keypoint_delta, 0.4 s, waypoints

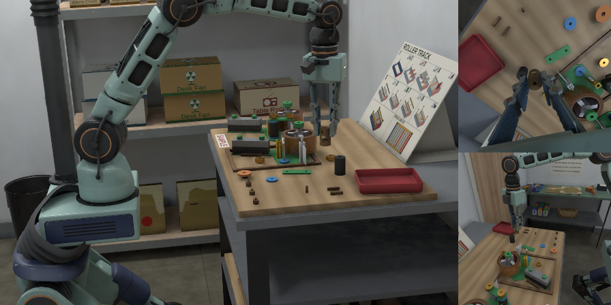R 216 474 1637, 0 100 0, -93 0 37, 26. Base. Camera 614, -2 31 95, 100 5 0

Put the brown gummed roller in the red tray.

R572519431481499484519499515 B500500500
